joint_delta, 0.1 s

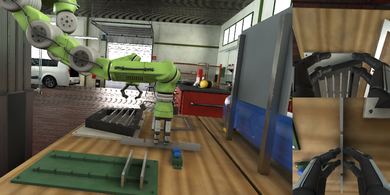R joints 1 40 12 39 144 111 50, 653 -210 34, 0 0 -100, -5 100 0, 1, tips 19 -7 146, 18 10 146, -18 9 146, -18 -7 146. L joints 27 -15 68 57 125 142 -82, 451 384 101, 0 0 -100, 100 0 0, 46, tips 18 31 131, 18 -31 131, -18 -31 131, -18 31 131. Torso joints 792. Base. Camera 633 -995 288, -6 99 -12, 99 7 8

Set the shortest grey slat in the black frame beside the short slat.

R500481538518471555471499t500513494i500482491m500480490r500519490 L500499501501500500500499t500500500i500500500m500500500r500500500 B500500500
